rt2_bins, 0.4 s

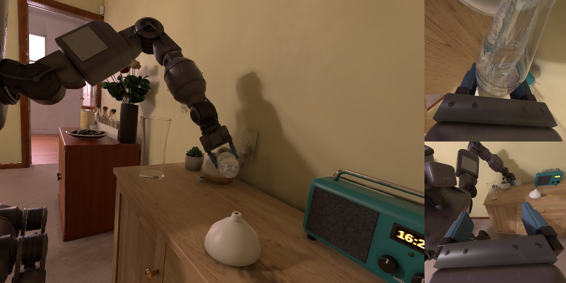R 482 -117 404, -17 98 -7, 98 17 -1, 94. L 526 716 122, 51 29 -81, 48 68 55, 57. Camera 1037 247 297, -77 61 -17, 60 79 12

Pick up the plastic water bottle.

0 128 128 128 128 128 128 0 127 128 129 125 124 128 112
